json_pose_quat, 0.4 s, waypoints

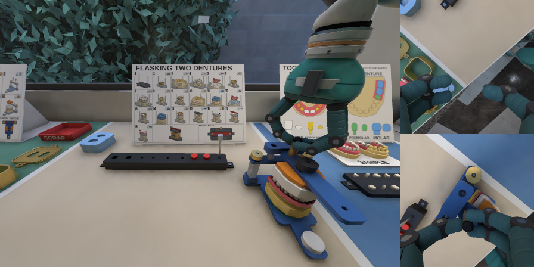R 412 -180 928, 0 0 -100, -78 -62 0, 1, tips 0 -12 129, 12 5 130, -12 6 130. L 328 356 1040, 0 -1 -100, -74 -67 1, 39, tips 0 28 129, 12 -28 130, -12 -28 130. Base. Head 0 28. Camera 200 0 1069, 88 0 -47, 0 -100 0
{"right": {"position": [0.412, -0.180, 0.928], "rotation": [0.001, 0.901, -0.435, -0.002], "gripper": 0.001, "thumb": [0.000, -0.012, 0.129], "index": [0.012, 0.005, 0.130], "middle": [-0.012, 0.006, 0.130]}, "left": {"position": [0.328, 0.356, 1.040], "rotation": [0.006, 0.914, -0.406, 0.001], "gripper": 0.039, "thumb": [0.000, 0.028, 0.129], "index": [0.012, -0.028, 0.130], "middle": [-0.012, -0.028, 0.130]}, "base": [0.000, 0.000, 0.000], "head": [0.000, 0.488]}

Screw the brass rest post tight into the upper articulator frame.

{"right": {"rotation": [0.001, 0.852, -0.523, -0.002], "thumb": [0.000, -0.004, 0.124], "index": [0.012, -0.001, 0.127], "middle": [-0.012, 0.001, 0.126]}, "left": {"position": [0.328, 0.356, 1.039], "thumb": [0.000, 0.029, 0.129]}}
